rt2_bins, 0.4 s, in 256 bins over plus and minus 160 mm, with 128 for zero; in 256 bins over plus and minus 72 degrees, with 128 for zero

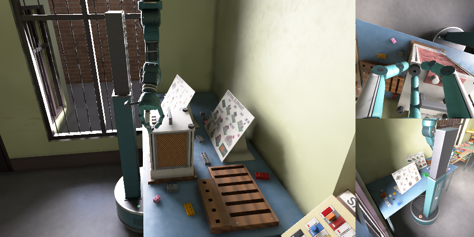R 37 -530 1059, 0 0 -100, 25 97 -1, 33, tips 0 -25 152, 21 12 152, -21 12 152. Base. Camera 28 -1479 1565, 12 89 -44, 99 -14 -1

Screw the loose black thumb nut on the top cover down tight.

0 128 128 128 128 128 129 203 128 129 128 127 127 128 129 127 128 128 128 128
